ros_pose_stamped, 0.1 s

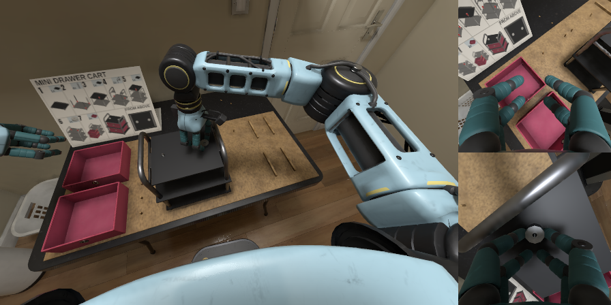R 439 22 230, 0 0 -100, -88 48 0, 22, tips 18 -19 131, 19 19 131, -19 11 129, -19 -11 128. L 469 409 278, 47 -33 -82, -58 -82 0, 30, tips 19 22 131, 19 -24 131, -19 -23 131, -19 22 131. Base. Camera 124 -12 599, 56 -11 -82, -19 -98 0
right_pose: {position: {x: 0.4393, y: 0.0220, z: 0.2299}, orientation: {x: 0.511, y: -0.859, z: -0.001, w: 0.000}}
right_gripper: {position: 0.0218}
right_thumb: {thumb_x: 0.0184, thumb_y: -0.0187, thumb_z: 0.1306}
right_index: {index_x: 0.0186, index_y: 0.0193, index_z: 0.1312}
right_middle: {middle_x: -0.0186, middle_y: 0.0106, middle_z: 0.1286}
right_ring: {ring_x: -0.0186, ring_y: -0.0109, ring_z: 0.1284}
left_pose: {position: {x: 0.4693, y: 0.4090, z: 0.2779}, orientation: {x: 0.909, y: -0.288, z: 0.287, w: 0.090}}
left_gripper: {position: 0.0298}
left_thumb: {thumb_x: 0.0190, thumb_y: 0.0224, thumb_z: 0.1313}
left_index: {index_x: 0.0186, index_y: -0.0236, index_z: 0.1313}
left_middle: {middle_x: -0.0186, middle_y: -0.0230, middle_z: 0.1312}
left_ring: {ring_x: -0.0186, ring_y: 0.0224, ring_z: 0.1306}
base: {forward: 0.0000, left: 0.0000, turn_left: 0.000}

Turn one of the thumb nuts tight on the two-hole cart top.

right_pose: {position: {x: 0.4413, y: 0.0211, z: 0.2295}, orientation: {x: 0.463, y: -0.887, z: -0.001, w: 0.001}}
right_gripper: {position: 0.0075}
right_thumb: {thumb_x: 0.0184, thumb_y: -0.0172, thumb_z: 0.1305}
right_index: {index_x: 0.0186, index_y: 0.0146, index_z: 0.1296}
right_middle: {middle_x: -0.0186, middle_y: 0.0153, middle_z: 0.1300}
right_ring: {ring_x: -0.0186, ring_y: -0.0155, ring_z: 0.1298}
left_pose: {position: {x: 0.4692, y: 0.4090, z: 0.2775}, orientation: {x: 0.909, y: -0.288, z: 0.287, w: 0.090}}
left_gripper: {position: 0.0297}
left_thumb: {thumb_x: 0.0190, thumb_y: 0.0226, thumb_z: 0.1313}
left_index: {index_x: 0.0186, index_y: -0.0231, index_z: 0.1315}
left_middle: {middle_x: -0.0186, middle_y: -0.0236, middle_z: 0.1313}
left_ring: {ring_x: -0.0186, ring_y: 0.0226, ring_z: 0.1306}
base: {forward: 0.0000, left: 0.0001, turn_left: 0.000}
